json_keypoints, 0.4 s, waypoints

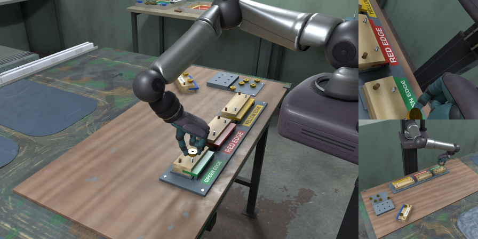R 341 212 80, 0 -1 -100, -68 -73 0, 9, tips 15 30 124, 15 63 125, 7 45 62, -10 42 56, -22 42 51. Base. Camera -96 808 602, 55 -67 -50, -77 -64 1
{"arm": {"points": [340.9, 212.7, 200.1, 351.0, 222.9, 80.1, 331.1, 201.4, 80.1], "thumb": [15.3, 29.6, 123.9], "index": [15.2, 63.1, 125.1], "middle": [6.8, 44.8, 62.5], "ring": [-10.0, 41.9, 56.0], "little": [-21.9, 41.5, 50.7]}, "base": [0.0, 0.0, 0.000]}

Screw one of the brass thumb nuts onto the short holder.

{"arm": {"points": [340.6, 212.9, 194.3, 347.5, 219.7, 74.3, 333.9, 205.1, 74.3], "thumb": [16.2, 45.5, 119.3], "index": [17.5, 47.8, 120.0], "middle": [6.8, 44.8, 62.4], "ring": [-10.4, 41.4, 56.7], "little": [-21.3, 41.0, 50.9]}}
